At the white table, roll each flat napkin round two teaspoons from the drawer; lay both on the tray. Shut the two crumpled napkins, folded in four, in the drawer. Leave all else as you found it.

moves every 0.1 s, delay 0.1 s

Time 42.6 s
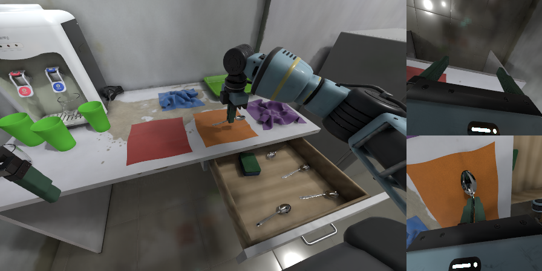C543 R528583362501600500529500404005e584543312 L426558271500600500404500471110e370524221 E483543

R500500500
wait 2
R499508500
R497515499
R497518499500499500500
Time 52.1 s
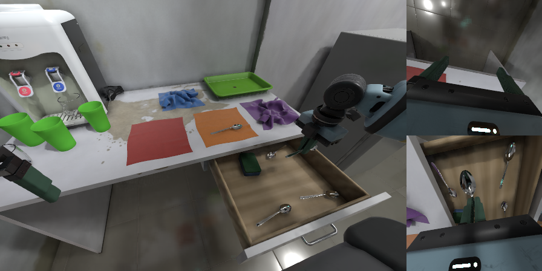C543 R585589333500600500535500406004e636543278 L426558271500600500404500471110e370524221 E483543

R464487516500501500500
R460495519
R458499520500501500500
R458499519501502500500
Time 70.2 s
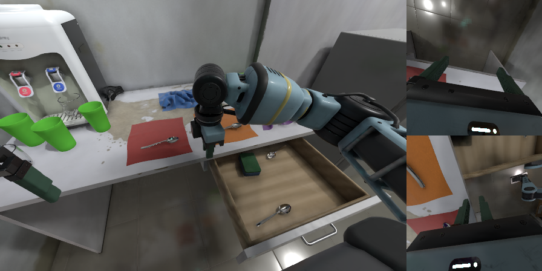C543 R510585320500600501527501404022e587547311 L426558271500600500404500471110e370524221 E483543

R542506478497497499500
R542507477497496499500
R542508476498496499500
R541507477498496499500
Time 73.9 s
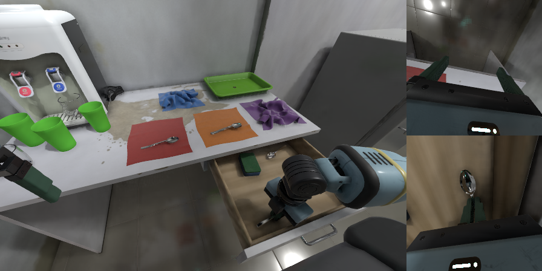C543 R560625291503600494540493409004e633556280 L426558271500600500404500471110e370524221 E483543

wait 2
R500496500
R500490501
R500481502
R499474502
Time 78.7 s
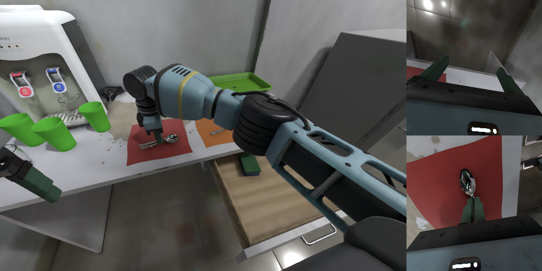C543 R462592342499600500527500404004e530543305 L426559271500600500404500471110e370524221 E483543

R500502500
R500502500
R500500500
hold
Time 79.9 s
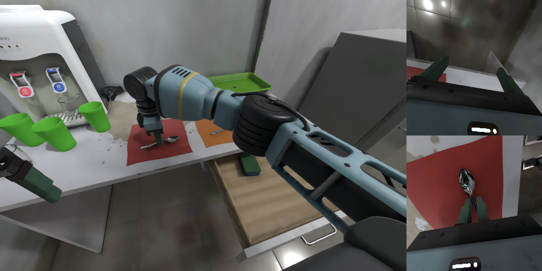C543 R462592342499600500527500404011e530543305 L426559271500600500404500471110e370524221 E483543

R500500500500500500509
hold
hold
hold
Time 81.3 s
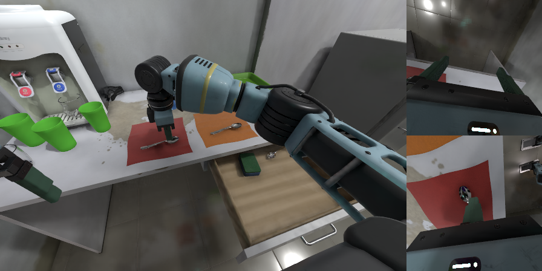C543 R478585338499600501527501404000e550543311 L426559271500600500404500471110e370524221 E483543

R548501486e553504507
R549500486e552504503
R548500486e548503500
R548500486
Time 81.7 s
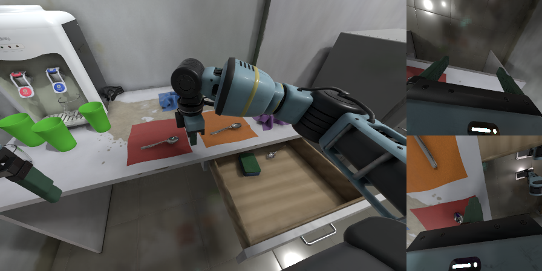C543 R499585332499600501527501404000e573544313 L426559271500600500404500471110e370524221 E483543

R548501486
R548500486
R547500486
R548500486
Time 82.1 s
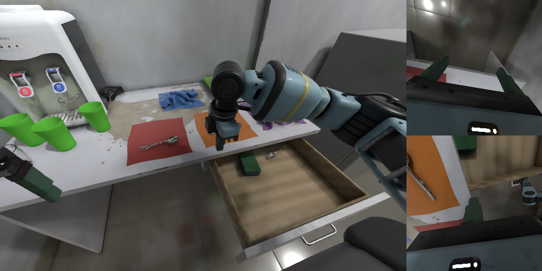C543 R520585326499600501527501404000e594546309 L426559271500600500404500471110e370524221 E483543

R548500486
R547500486
R547500486e544495474
R547501484
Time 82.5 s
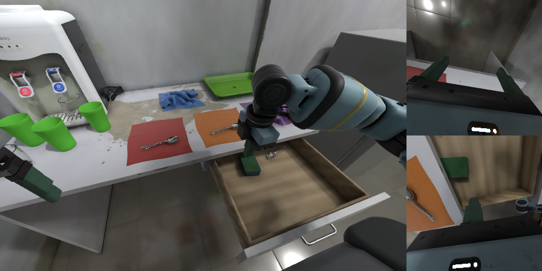C543 R541585320499600501527501404000e614545299 L426559271500600500404500471110e370524221 E483543

R546502482499499499500
R545503480
R544504480
R545504479
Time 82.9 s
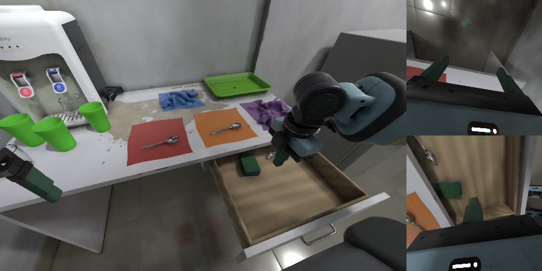C543 R561586311500600500528500404000e632544283 L426559271500600500404500471110e370525221 E483543

R545503479500499500500
R545504479
R544504479
R544503480
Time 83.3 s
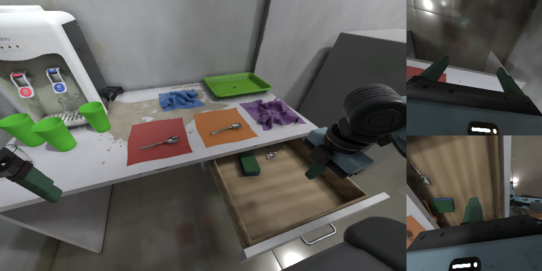C543 R581588302500600501529501404000e646538259 L426559271500600500404500471110e370525221 E483543

R544503480e515489443
R544504479499499500500e510490443
R544504479e505489444
R545504479e501489445
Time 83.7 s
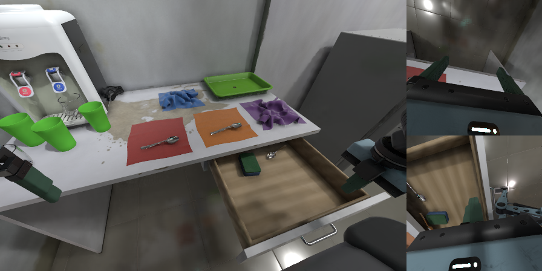C543 R601589292500600500530500404000e651533233 L426559271500600500404500471110e370524221 E483543

R543505480e497492451
R540508482e495494458
R528519487e496497473
R515531494e498499492
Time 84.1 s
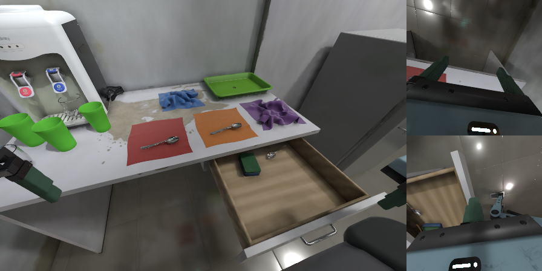C543 R618595285500600500530500404000e649530215 L426559271500600500404500471110e370524221 E483543

R507533498e500500502
R503529498e501501504
R502521499e501501504
R501514500e501501503
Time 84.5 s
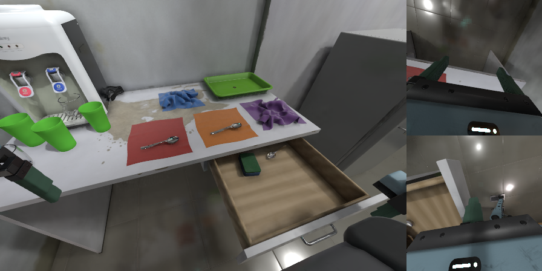C543 R620607284500600500530500404000e649530217 L426559271500600500404500471110e370524221 E483543

R500507500
R500502500500499500500
hold
hold
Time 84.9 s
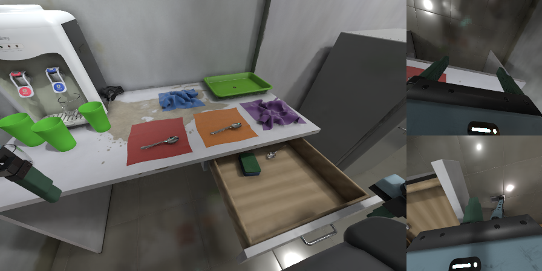C543 R620609284500600500530500405000e650531217 L426559271500600500404500471110e370524221 E483543

R499500501
R499500503
R498500506
R497500509
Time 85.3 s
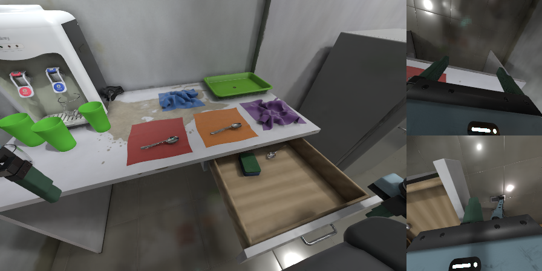C543 R619609286500600500530500405000e650531219 L426559271500600500404500471110e370524221 E483543

R497500512
R496500514
R495500518
R494500520
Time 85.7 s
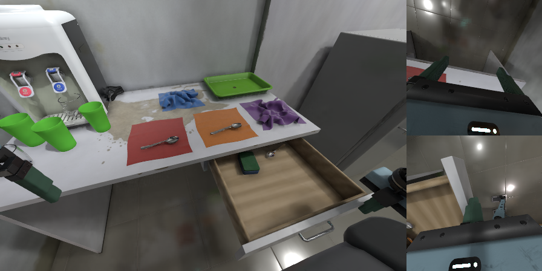C543 R618609292500600500530500405000e651532226 L426559271500600500404500471110e370524221 E483543

R494500521
R493500522
R493500522
R493500521
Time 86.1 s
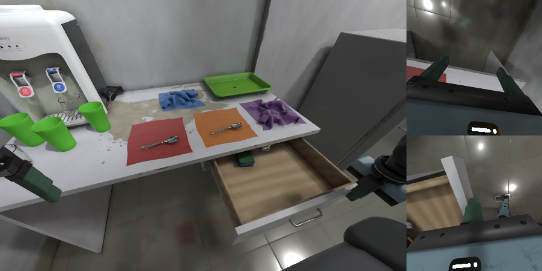C543 R615609301500600500530500405000e651534236 L426559271500600500404500471110e370524221 E483543

R493500522
R493500522
R493500521
R493500521
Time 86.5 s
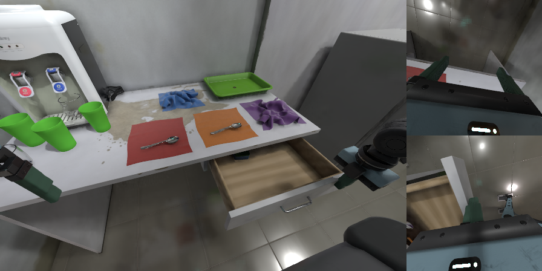C543 R612609310500600500530500405000e650536245 L426559271500600500404500471110e370524221 E483543

R493500521
R493500521
R493500521
R493500521
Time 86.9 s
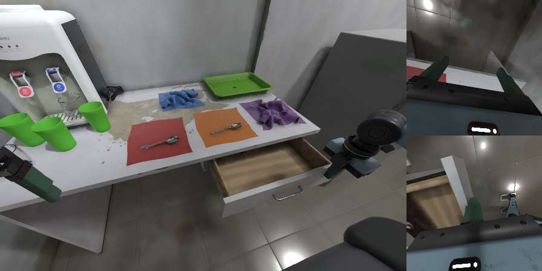C543 R609609319500600500530500405000e647539254 L426559271500600500404500471110e370524221 E483543

R493500521
R494500520
R494500518
R495500516500501499500
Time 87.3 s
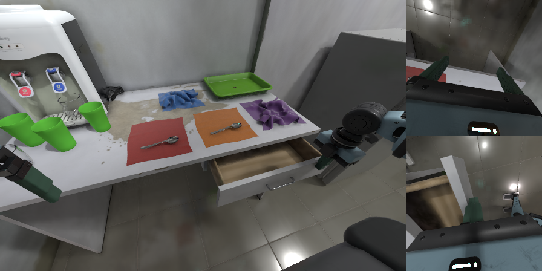C543 R606609328500600500530500405000e645541262 L426559271500600500404500471110e370524221 E483543

R496500513
R496500510501500500500
R497500507
R498500504
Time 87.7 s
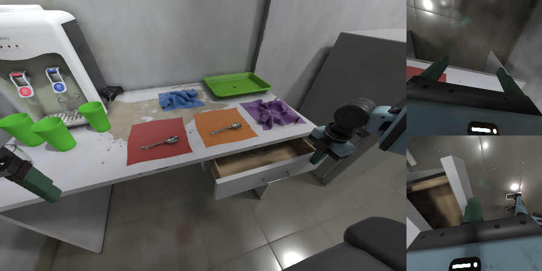C543 R605609332500600500529500404000e643543266 L426559271500600500404500471110e370524221 E483543

R499500502
hold
hold
hold
R500496497
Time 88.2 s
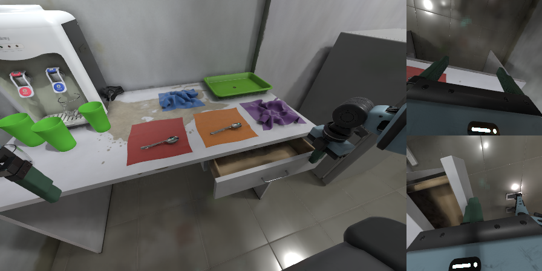C543 R605609333500600500530500404000e643543267 L426559271500600500404500471110e370524221 E483543

R501489495499500500530
R502480494
R502474495
R501467498
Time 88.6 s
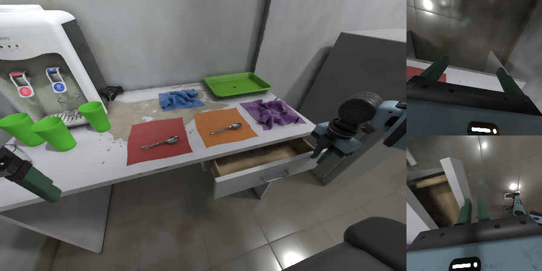C543 R605601330500600499530499404029e644541264 L426559271500600500404500471110e370524221 E483543

R500463500
R500465500
R500469499
R500477500
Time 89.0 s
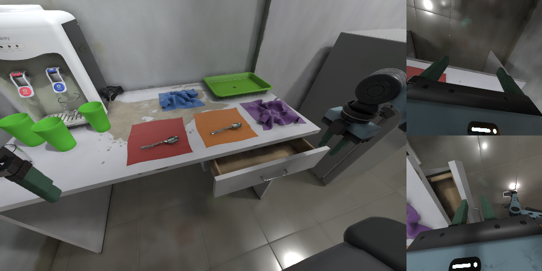C543 R605586330500600500530500404030e644540264 L426559271500600500404500471110e370524221 E483543

R500485500
R500493500
R500498500
R500500500
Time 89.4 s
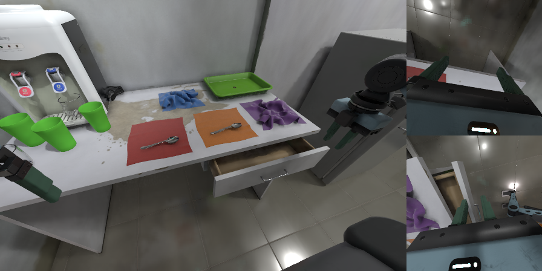C543 R605582330500600500530499404030e644539265 L426559271500600500404500471110e370524221 E483543

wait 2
R500500501501500500500
R499501503502500499500
R497502506503501499500
R494502510505502498500
R493502513507502497500
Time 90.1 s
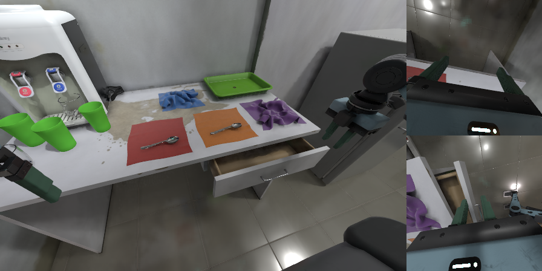C543 R604582332501600503529503404030e643539266 L426559271500600500404500471110e370524221 E483543

R491501517509503497500
R488501520511503498500
R485500523513503498500
R482499525515503498500
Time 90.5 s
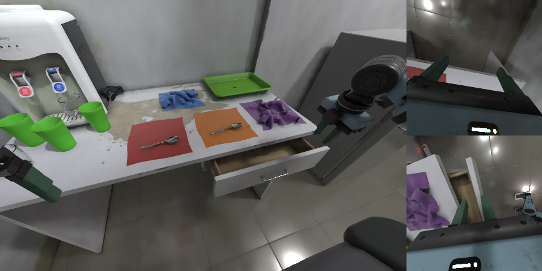C543 R600583340506598518525516404030e641540269 L426559271500600500404500471110e370524221 E483543

R478497527517503499500
R474494529519502500500
R469490529520501502500
R462487529522500504500e491501514
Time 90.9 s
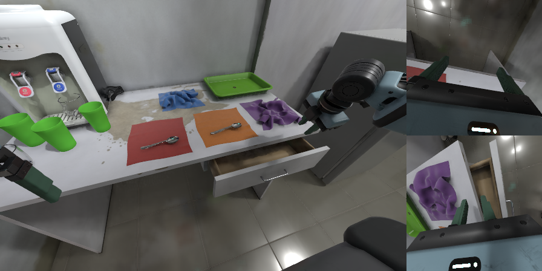C543 R589580352508590543521540411030e638542275 L426559271500600500404500471110e370524221 E483543

R457484527523498506500
R450479524524496508500
R443475519524494511500
R437471513524491514500e488503515
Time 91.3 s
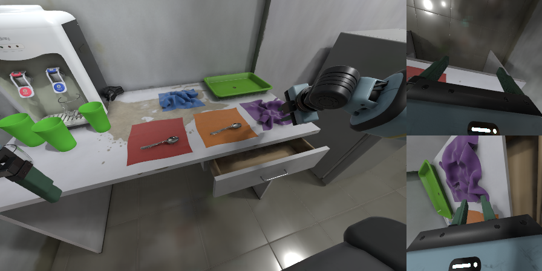C543 R569573364497570571518570431030e633544282 L426559271500600500404500471110e370524221 E483543

R432468506523488516500e487502515
R428464496522486518500e485504516
R425463485520483519500e484505516
R424462474519480520500e483504516
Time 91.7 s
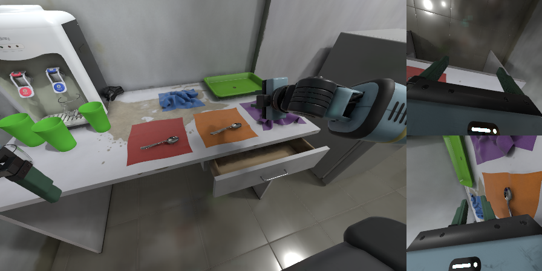C543 R538558364468538587507592462030e626546289 L426559271500600500404500471110e370524221 E483543

R424461462517477520500e482505516
R428462450515473519500e482505514
R437463444517471514500e485504511
R452469448523471504500e492502506
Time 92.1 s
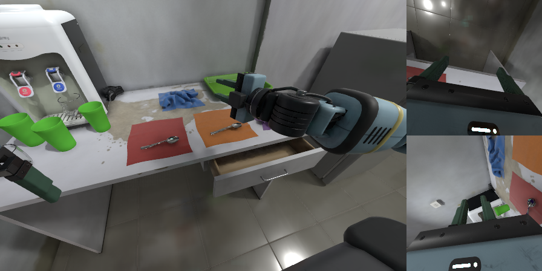C543 R506541346432503573489598485030e618547296 L426559271500600500404500471110e370524221 E483543

R467478456529474495500e499501501
R479488463532478490500e503500498
R486497466533481488500e504497497
R489504467533482488500e503497498
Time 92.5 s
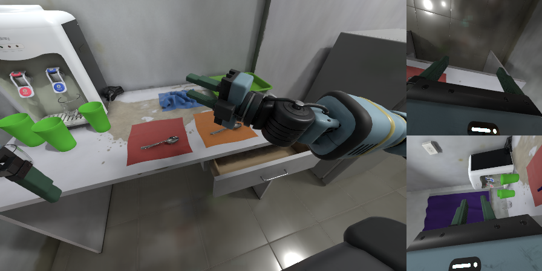C543 R492533326409486540496597525030e618547296 L426559271500600500404500471110e370524221 E483543

R492510467532482487500e502497498
R495517468531482486500
R499522470530483486500
R502527474528484486500
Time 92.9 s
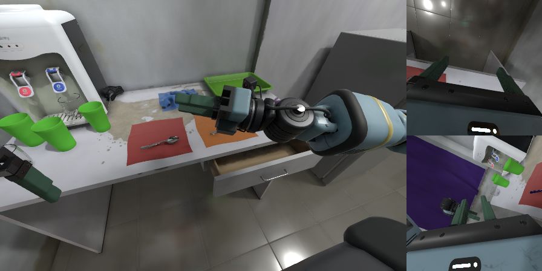C543 R489538312401493508501573568030e620546295 L426559271500600500404500471110e370524221 E483543

R505529478527484486500
R507531481525485486500
R510532485522486487500
R512531489520487487500
